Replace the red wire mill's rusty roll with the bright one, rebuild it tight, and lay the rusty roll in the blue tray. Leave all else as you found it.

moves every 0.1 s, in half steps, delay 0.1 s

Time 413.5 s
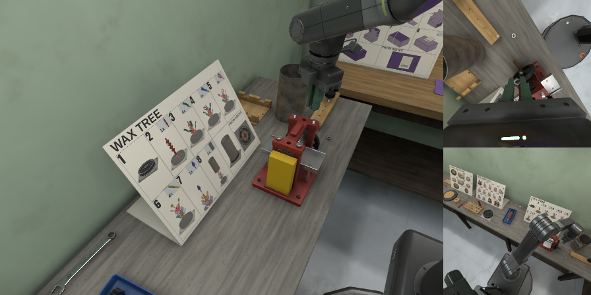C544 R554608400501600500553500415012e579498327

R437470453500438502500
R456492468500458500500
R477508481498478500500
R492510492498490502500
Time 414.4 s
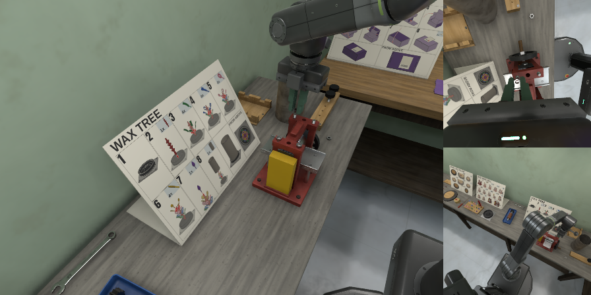C544 R544606393500600500579500438012e577497323

R502510498
R502510498
R500510498
R500510498
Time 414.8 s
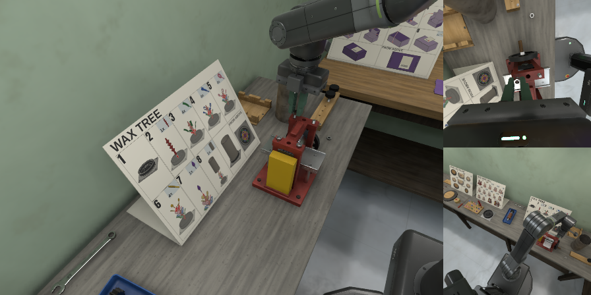C544 R544609393500600500579500438012e576497324

hold
R502502496
R502498498
hold
hold
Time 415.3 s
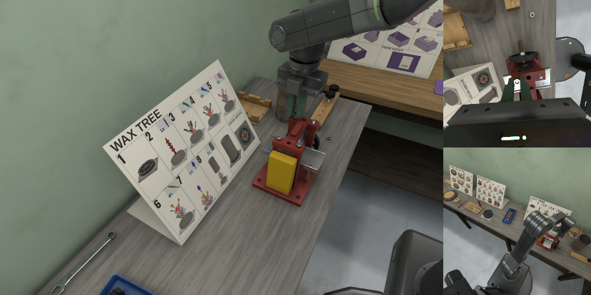C544 R544610393500600500579500438012e576498324

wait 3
R502498498502548500500
R502498498502594498500
R502498498500612500500
R502498498500614500500
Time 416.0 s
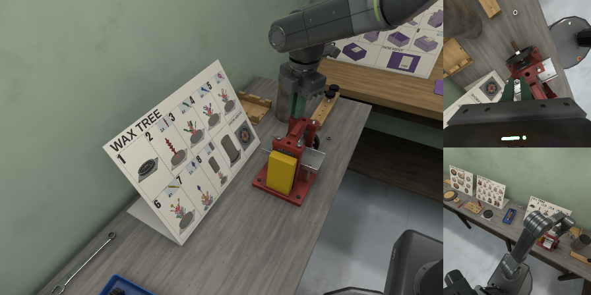C544 R544610393500600500535500406012e576498324

R502498498500616500500
R502498498500614500500
R502498498500614500500
R502498496500616500500
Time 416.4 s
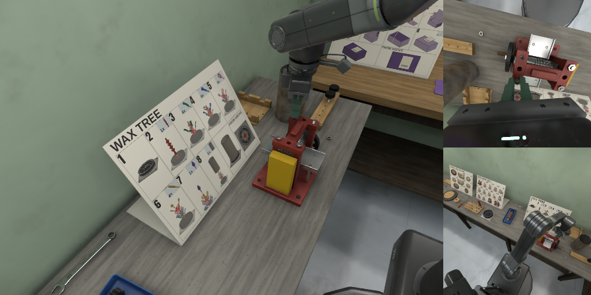C544 R544610393500600500453500412012e576498324

R502498496500616500500
R502498496500614500500
R502498498500614500500
R502498498500614500500
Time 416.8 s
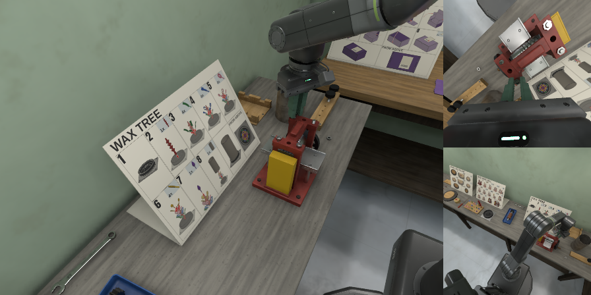C544 R544610393500600500403500478012e576498324

R502498498500614500500
R502498498500616500500
R502498496500616500500
R502498496500614500500
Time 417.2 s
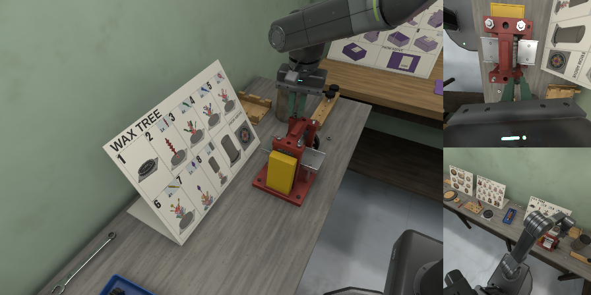C544 R544610393500600500413500550012e576498324

R500498498500614500500
R502498498500614500500
R502498498500614500500
R502498498500616500500
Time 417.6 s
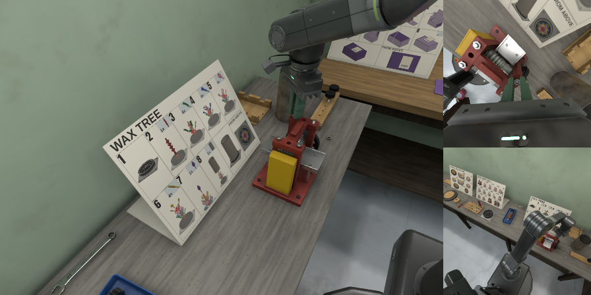C544 R544610393500600500490500600012e576498324

R502498498500616500500
R502498498500606500500
R502498498500566500500
R500498498500526500500
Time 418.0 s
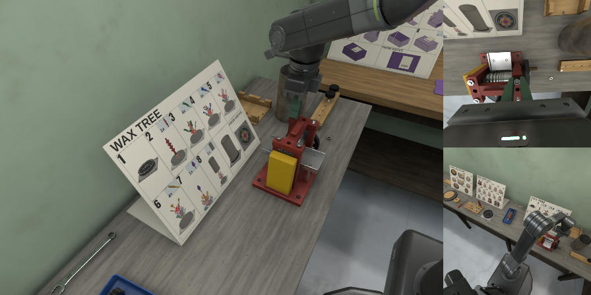C544 R544610393500600500558500582012e576498324

hold
hold
R502498498500498500510
R502498498500498500508
hold
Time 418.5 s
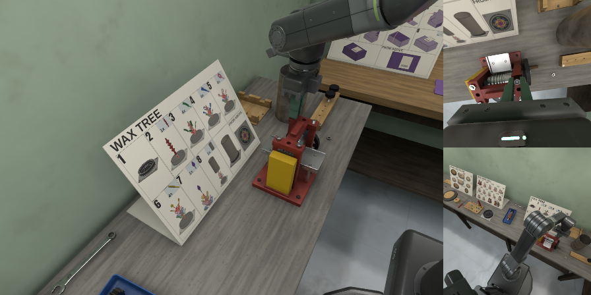C544 R544610393500600500559500581012e576498324

hold
hold
hold
R500498496502492500500
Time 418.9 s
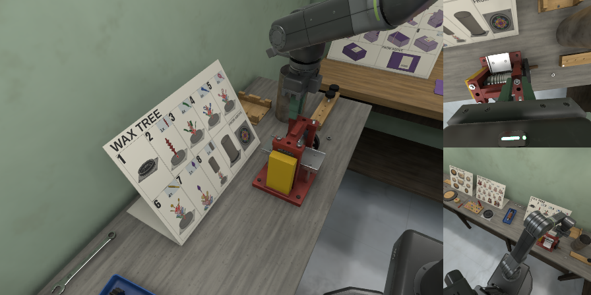C544 R544610393500600500559501581020e576498324

R500498496502452500500
R500498498500408500500
R502500498500388500500
R502500498500384500500
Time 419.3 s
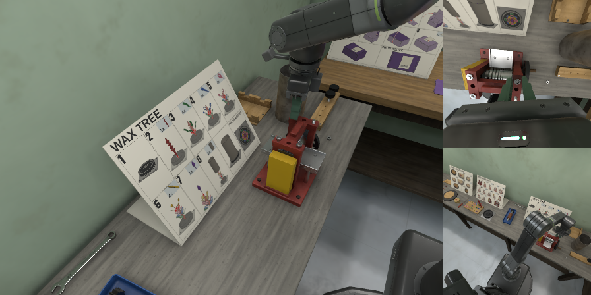C544 R544610393500600500518500598020e576498324

R502498498500382500500
R500498498500382500500
R500498498500382500500
R500498498500382500500
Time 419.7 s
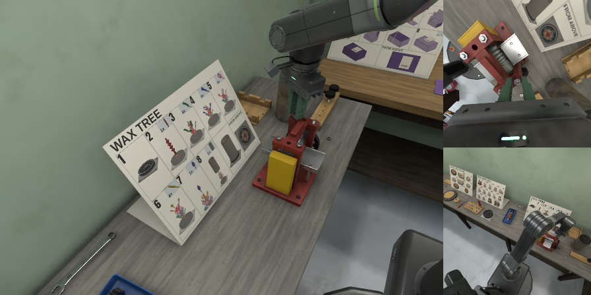C544 R544610393500600500436500577020e576498324

R502500498500382500500
R502500498500382500500
R502498498500382500500
R500498498500384500500
